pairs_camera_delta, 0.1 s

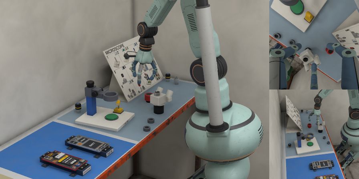R 36 -58 2155, -10 90 43, 28 -39 88, 80, tips 0 -48 147, 41 24 147, -41 24 146. Base. Camera 1683, -1 -93 -37

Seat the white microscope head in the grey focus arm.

position x=+37 y=+4 z=+7 rotation rx=+0.0 ry=-7.4 rz=-5.0 grip=+1 thumb thumb_x=+0 thumb_y=-1 thumb_z=+0 index index_x=+0 index_y=+0 index_z=+0 middle middle_x=+0 middle_y=+0 middle_z=+0 | base forward=+0 left=+0 turn_left=+0.0
